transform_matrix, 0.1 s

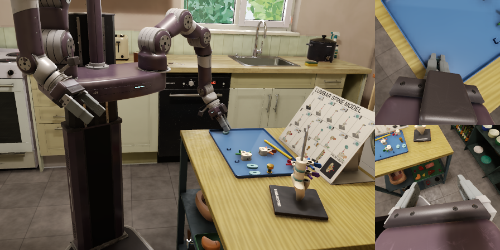R 298 -163 303, 58 53 -62, 74 -65 13, 94. L 101 594 31, 58 22 -79, 35 -94 -1, 10. Base. Camera 1156 -496 627, -73 58 -36, 61 79 4
right matrix: 0.337 0.744 0.577 0.298 0.539 -0.655 0.530 -0.163 0.772 0.132 -0.621 0.303; gripper: 0.094
left matrix: 0.736 0.354 0.576 0.101 0.275 -0.935 0.223 0.594 0.618 -0.005 -0.786 0.031; gripper: 0.010
base: 0.000 0.000 0.000

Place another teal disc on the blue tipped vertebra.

right matrix: 0.337 0.744 0.577 0.298 0.538 -0.655 0.531 -0.163 0.773 0.131 -0.621 0.303
left matrix: 0.736 0.354 0.576 0.102 0.275 -0.935 0.223 0.594 0.618 -0.005 -0.786 0.030
